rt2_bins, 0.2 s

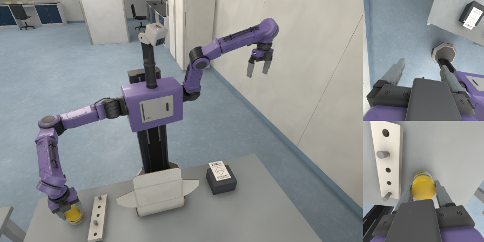R 463 -509 60, 0 1 -100, 19 -98 -1, 57. L 331 501 472, 0 0 -100, 0 -100 0, 94. Base. Camera 1037 -238 867, -73 32 -60, 40 92 0

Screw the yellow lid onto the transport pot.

0 128 128 129 127 128 47 123 128 128 128 128 128 128 0 128 128 128
